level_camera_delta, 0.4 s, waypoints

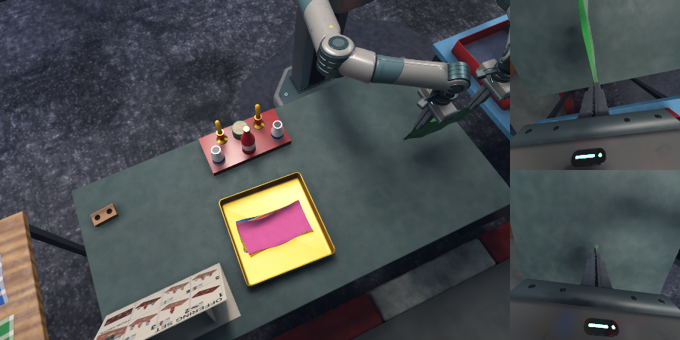R 527 1076 629, 0 100 1, -35 -1 94, 2. L 728 1075 705, 0 100 0, -35 0 94, 2. Base. Camera 1274, -4 92 40, 100 4 0

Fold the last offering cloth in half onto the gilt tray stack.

R500499500499500500501 L500499500500500500501 B500500500
